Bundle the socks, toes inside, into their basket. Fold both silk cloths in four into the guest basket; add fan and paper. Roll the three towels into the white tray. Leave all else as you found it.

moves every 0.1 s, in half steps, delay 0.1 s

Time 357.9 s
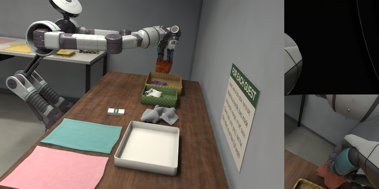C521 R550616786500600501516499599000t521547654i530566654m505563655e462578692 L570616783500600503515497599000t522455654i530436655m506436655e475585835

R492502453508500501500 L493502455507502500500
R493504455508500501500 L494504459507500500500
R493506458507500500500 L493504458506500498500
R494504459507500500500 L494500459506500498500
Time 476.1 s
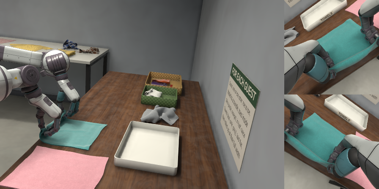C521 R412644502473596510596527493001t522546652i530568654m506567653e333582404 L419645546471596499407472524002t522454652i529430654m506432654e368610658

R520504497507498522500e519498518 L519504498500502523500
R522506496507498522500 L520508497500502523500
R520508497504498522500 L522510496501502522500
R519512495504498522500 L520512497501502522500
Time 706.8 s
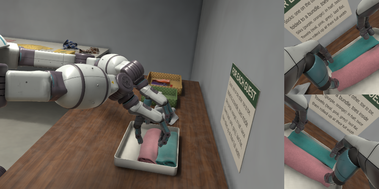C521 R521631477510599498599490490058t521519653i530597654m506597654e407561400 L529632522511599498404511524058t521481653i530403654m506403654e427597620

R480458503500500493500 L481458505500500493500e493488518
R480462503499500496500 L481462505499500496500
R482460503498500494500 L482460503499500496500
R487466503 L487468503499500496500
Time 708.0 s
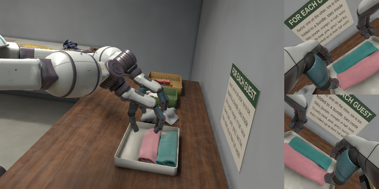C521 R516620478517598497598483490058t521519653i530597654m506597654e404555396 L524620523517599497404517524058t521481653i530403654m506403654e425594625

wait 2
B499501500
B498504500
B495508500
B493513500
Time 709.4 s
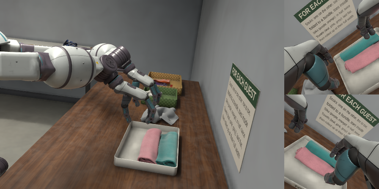C521 R507620501517599497598483490058t521519653i530597654m506597654e394555421 L515620546517599497404517524058t521481653i530403654m506403654e415594650

B477540500
B477541499
B477540500
L500500500 B478540500
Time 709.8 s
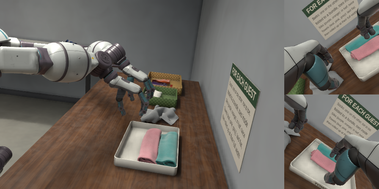C521 R500620518517598497598483490058t521519653i530597654m506597654e387555439 L508620563517599497404517524058t521481653i530403654m506403654e409594667

B478539500
B479538499
B479536499
B481533500
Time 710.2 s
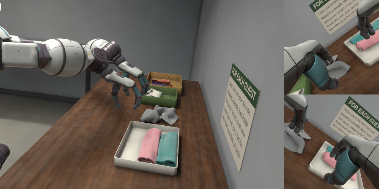C521 R494620533517599497598483490058t521519653i530597654m506597654e382555451 L502620578517599497404517524058t521481653i530403654m506403654e404594680

B483530500
B485527500
B486524500
B489520500
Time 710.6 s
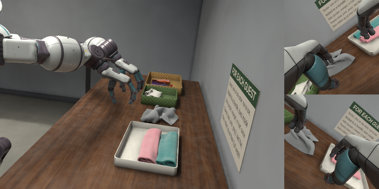C521 R488620548517598497598483489058t521519653i530597654m506597654e376555467 L496620593517599497404517524058t521481653i530403654m506403654e397594696

B491516500
B494511500
B496506500
hold
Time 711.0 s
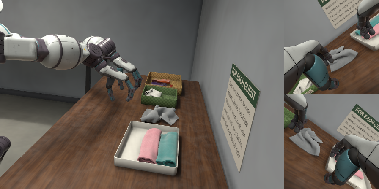C521 R486620554517598496598483490058t521519653i530597654m506597654e373555473 L494620600517598497404517524058t521481653i530403654m506403654e395594701

hold
hold
hold
hold
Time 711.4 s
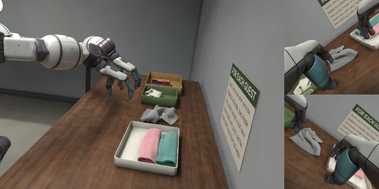C521 R486620554517599497598483489058t521519653i530597654m506597654e373555473 L494620599517599497404517524058t521481653i530403654m506403654e395594701

hold
hold
hold
R520504510t500502500 L520506510t500499500i500501500m500501500
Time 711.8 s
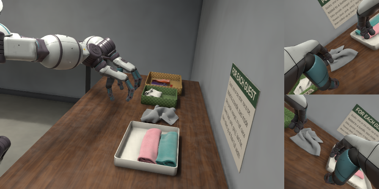C521 R485620554517599497598483489058t521519653i530597654m506597654e373555473 L494620599517599497404517524058t521481653i530403654m506403654e395594701

R541510521501500502500t500501500i500499500m500499500 L542510518500500503500
R555514529501500504500 L555514526501500504500
R556516527e533510553 L557514525
R554512524501500502500 L554512524501500502500
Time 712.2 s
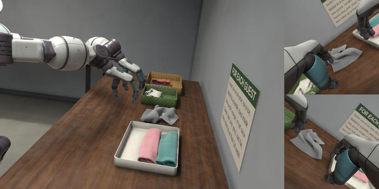C521 R495622559514599497598485489056t522520653i530596654m506596654e379558482 L503623604514599497404515524056t521480653i530404654m506404654e397594698

R550510522501500502500 L550510522501500502500
R544516512 L544514512501500502500
R540520502501500502500 L538520501500500503500
R537522492 L536524495
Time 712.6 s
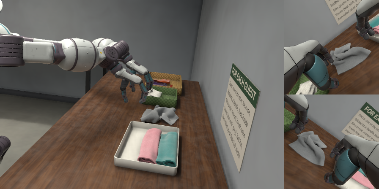C521 R504625562512599498599488489056t522520653i530596654m506596654e384562490 L512626606512599498404512525056t521480653i530404654m506404654e399595693

R534522492500500503500e514514525 L534522492501500502500e514500472
R534520492e512512526 L534520494501500502500e514498472
R531518494501500502500 L531518494501500502500
R520512497 L520514497
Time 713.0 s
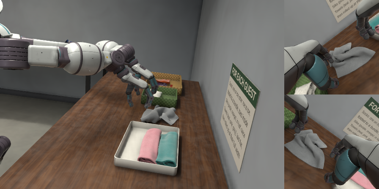C521 R511630560510599498599490489056t522520653i530596654m506596654e387565495 L519630605510599498404510525056t521480653i530404654m506404654e402595687

hold
hold
hold
R506508505499498498500t500498500i500502500m500502500 L507510500500502500500t500502500i500498500m500498500
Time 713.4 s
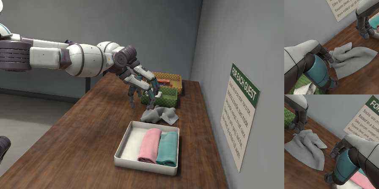C521 R512630560510599499599490489056t522520653i530596654m506596654e387566495 L520631605510599498404510525056t521480653i530404654m506404654e403595686

R516520508497496500500t500497500i500503500m500503500 L516522495500506503500t500503500i500497500m500497500
R522528509497494500500 L521528491501508504500
R522526509499492498500 L521526491501508504500
R519524508500492497500 L518524491502506503500
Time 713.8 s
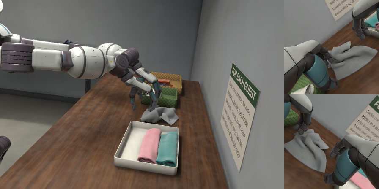C521 R516635562511599498599489493062t521517653i530599654m506599654e389569499 L524636603508600498405508529061t521483653i530401654m506401654e404597681

R517524509499492498500 L517524492501506502500
R519522511499492498500 L518524491501508502500
R519524511 L519526495500508503500
R514524505500496500500e507514515 L515524496
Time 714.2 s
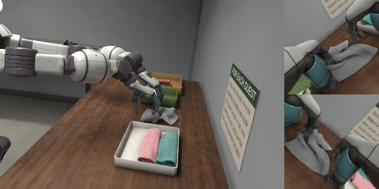C521 R519639564511599497599488499062t521517653i530599654m506599654e391574503 L527640602505600499406505534061t521483653i530401654m506401654e406598676

R507520502e500506507 L506522498
R500516500 L500518500
R498516501 L500516500
R500520500 L500518500
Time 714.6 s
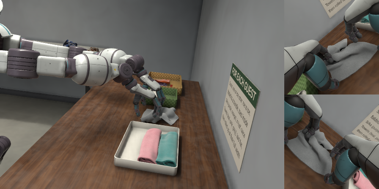C521 R520643564511599498599489500062t521517653i530599654m506599654e391575504 L528644602505600499406505535061t521483653i530401654m506401654e406600675

R502522499 L502520499
R502520499 L503520500
R502518499 L500518500
R502516499 L500518500
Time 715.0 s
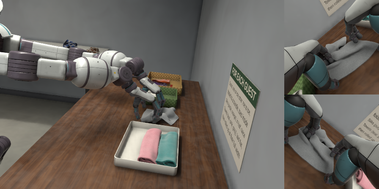C521 R520647564511599498599489500062t521517653i530599654m506599654e391578504 L528648602505600498406505535061t521483653i530401654m506401654e406602674

R500518500 L500518500e502500499
hold
R500506500 L500504500
hold
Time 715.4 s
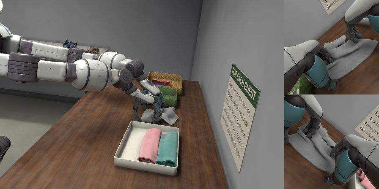C521 R520649564511599498599489500062t521517653i530599654m506599654e391579505 L528651601505600499406505535061t521483653i530401654m506401654e405602674

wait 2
Lm500499501
L503504500
hold
Rt500499500
hold
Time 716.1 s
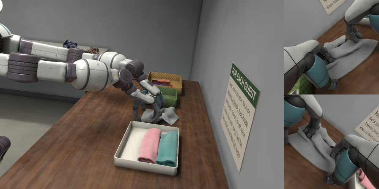C521 R520650564511599498599488500062t521517653i530599654m506599654e391579505 L528651601505600499406505535063t521484653i530401654m506400655e405602674

hold
Rt500504500i500497500m500497500 Lt500496500i500503501m500504500
Rt500505500i500495500m500495500 Lt500495500i500505501m500506500
Li500505500
Rt500504500i500495500m500495500 Lt500495500i500506500m500506500
Rt500504500i500495500m500495500 L500504500i500507500m500506500
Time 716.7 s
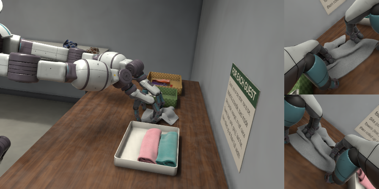C521 R520650564511599498599488500053t521521653i530594654m506594654e391579505 L528651602505600499406505535054t522480653i530407655m506406655e406602674

Rm500495500 Lt500496500i500506500m500506500
Rt500503500i500496500m500495500 Lt500495500i500507500m500506500
Rt500504500i500496500m500495500 Li500507500m500506500
Ri500496500m500495500 Lt500495500i500507500m500506500
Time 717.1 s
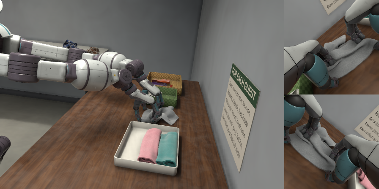C521 R520650564512599498599488500043t522525653i530589654m506588654e391579505 L528651602505600499406505535042t522476654i530415655m506413655e405602674

Rt500504500i500496500m500495500 Lt500494500i500507500m500506500
Rt500504500i500496500m500495500 Lt500494500i500507500m500506500
Rt500504500i500496500m500495500 Lt500494500i500507500m500506500
Rt500504500i500496500m500495500 Lt500494499i500507499m500506499
